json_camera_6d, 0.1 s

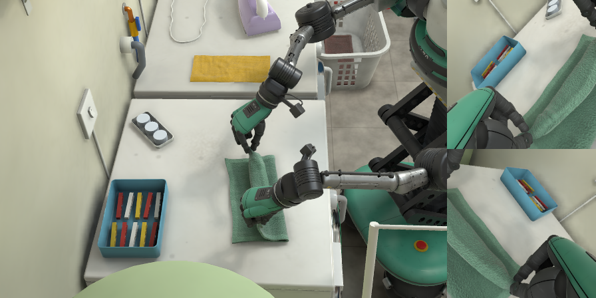R 67 -3 1476, 7 67 74, -92 32 -21, 0, tips 16 39 125, 16 54 126, 6 45 63, -10 43 56, -22 42 51. L 83 162 1328, 5 67 74, 95 18 -24, 0, tips 16 -39 123, 17 -55 124, 7 -45 62, -10 -43 56, -22 -42 51. Camera 1166, -7 -67 -74
{"right": {"position": [0.067, -0.003, 1.476], "rotation": [0.381, 0.666, -0.641, -0.922, 0.323, -0.213], "gripper": 0.000, "thumb": [0.016, 0.039, 0.125], "index": [0.016, 0.054, 0.126], "middle": [0.006, 0.045, 0.063], "ring": [-0.010, 0.043, 0.056], "little": [-0.022, 0.042, 0.051]}, "left": {"position": [0.083, 0.162, 1.328], "rotation": [0.294, -0.716, 0.633, 0.954, 0.183, -0.236], "gripper": 0.000, "thumb": [0.016, -0.039, 0.123], "index": [0.017, -0.055, 0.124], "middle": [0.007, -0.045, 0.062], "ring": [-0.010, -0.043, 0.056], "little": [-0.022, -0.042, 0.051]}}

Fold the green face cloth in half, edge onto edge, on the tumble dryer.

{"right": {"position": [0.080, -0.015, 1.463], "rotation": [0.382, 0.672, -0.635, -0.922, 0.325, -0.210], "gripper": 0.000, "thumb": [0.019, 0.078, 0.105], "index": [0.024, 0.016, 0.104], "middle": [0.006, 0.044, 0.063], "ring": [-0.010, 0.043, 0.056], "little": [-0.021, 0.041, 0.051]}, "left": {"position": [0.096, 0.149, 1.315], "rotation": [0.294, -0.719, 0.629, 0.954, 0.182, -0.238], "gripper": 0.000, "thumb": [0.019, -0.071, 0.107], "index": [0.023, -0.025, 0.107], "middle": [0.006, -0.045, 0.063], "ring": [-0.010, -0.043, 0.056], "little": [-0.021, -0.041, 0.052]}}
